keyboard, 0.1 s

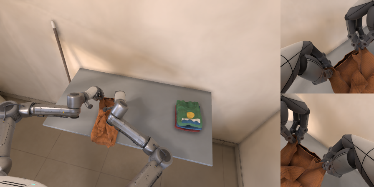R -140 946 674, -11 95 30, 0 -31 95, 0, tips 19 51 131, 26 58 136, 6 59 137, -11 52 131. L -259 947 701, 22 95 23, -40 31 -86, 0, tips 18 -49 132, 26 -60 136, 6 -59 135, -11 -54 131. Base. Camera 1104, 1 79 62, 100 -1 0

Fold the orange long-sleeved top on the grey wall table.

-
